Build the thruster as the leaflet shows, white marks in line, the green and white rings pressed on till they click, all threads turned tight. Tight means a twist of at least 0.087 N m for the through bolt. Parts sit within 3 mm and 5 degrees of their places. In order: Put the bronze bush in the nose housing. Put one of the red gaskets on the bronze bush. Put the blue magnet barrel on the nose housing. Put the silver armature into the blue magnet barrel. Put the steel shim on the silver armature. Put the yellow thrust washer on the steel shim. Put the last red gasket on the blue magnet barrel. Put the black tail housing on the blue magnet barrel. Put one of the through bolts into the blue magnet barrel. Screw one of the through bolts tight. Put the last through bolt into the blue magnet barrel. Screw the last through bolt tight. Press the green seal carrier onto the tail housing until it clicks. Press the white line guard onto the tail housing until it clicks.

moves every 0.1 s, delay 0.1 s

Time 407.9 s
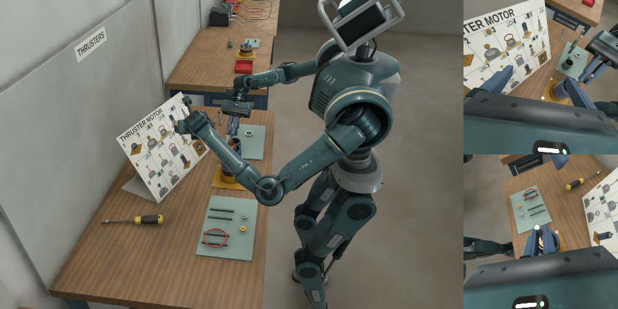C537 R500691537478564426404500529009e565666630 L467672523487561578599500517107e530673442

R500508500500501500500
R500507500
R500504500
hold
hold
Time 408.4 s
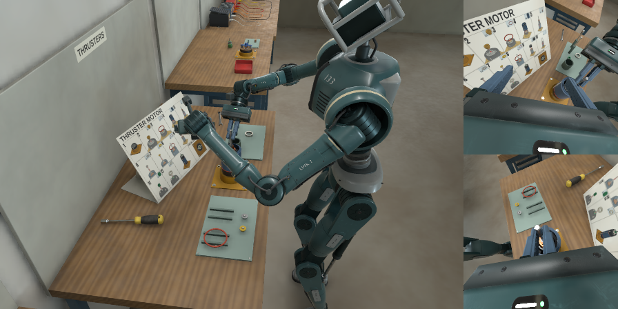C537 R500695537477564426405501530009e566668629 L467672523487561578599500517107e530673442

hold
hold
hold
R500496500
hold
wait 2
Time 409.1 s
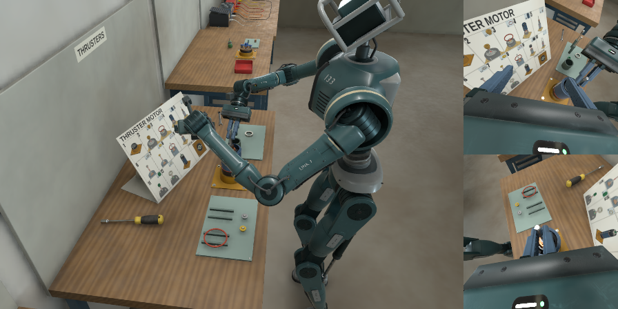C537 R500695537478564427405501530009e566668629 L467672523487561578599500517107e530673442

R500502501
R500505501
R500507500
R500506500500499502500
hold
hold
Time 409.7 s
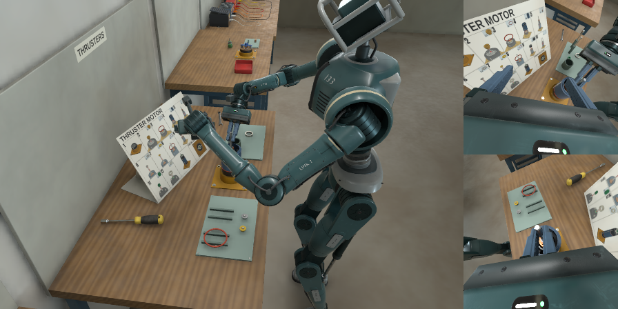C537 R500697537478564426404500529009e567669629 L467672523487561578599500517107e530673442

hold
R499500501
R499500500500500501525
hold
hold
hold
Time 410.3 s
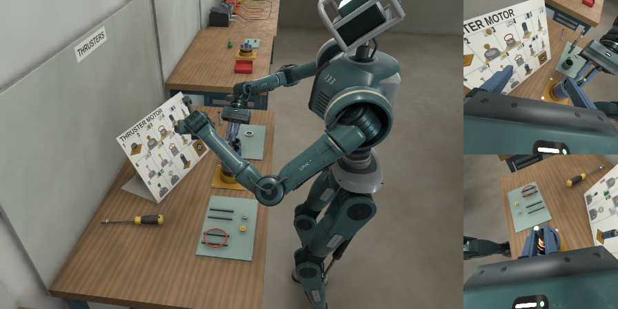C537 R499697537477563426404500529018e566669629 L467672523487561578599500517107e530673442

hold
hold
hold
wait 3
R501501500
hold
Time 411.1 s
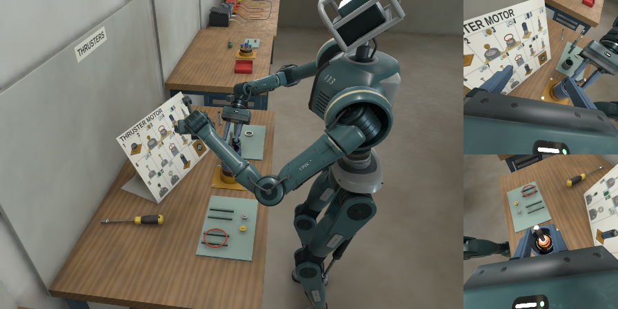C537 R500697537477563426404499529034e567669629 L467672523487561578599500517107e530673442

hold
hold
R502496509 L506507492500499500500
R505492519 L513515483500498500500
R508488526500501500500 L520524474500497500500e527519477
R507484528500503500514 L524528470500496499495
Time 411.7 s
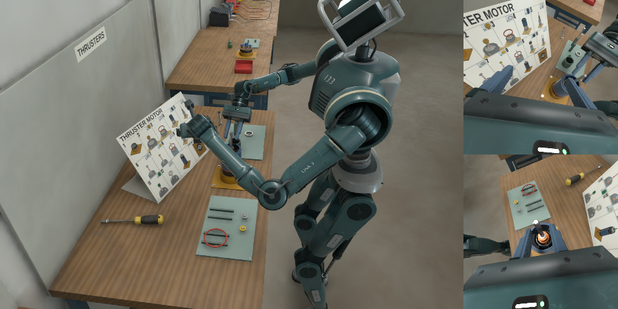C537 R501696541477564426404499529034e569668631 L470675520486561578598500518107e533676438

R501479525499505500500 L527532467500496499500
R494475520498506500521 L527531467500496500488
R488470518498508500500 L528532468500496500500
R485469518498510501500e501484508 L529532469500497500488
R485473517498510501500 L531533470500496500500e547505475
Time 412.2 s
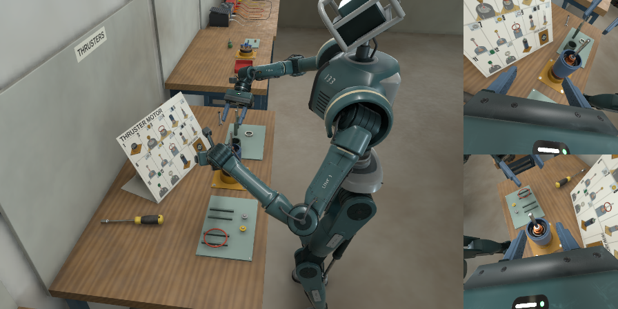C537 R500684553470562428408500539060e575660639 L484691503480561577597500526092e554684422

R488480513498507501500 L531532471499496500485e548503478
R493489507499504500500 L531533472499496499500
L531534473500495499481
R500500500 L531534475500495500500
L531535477499495500480
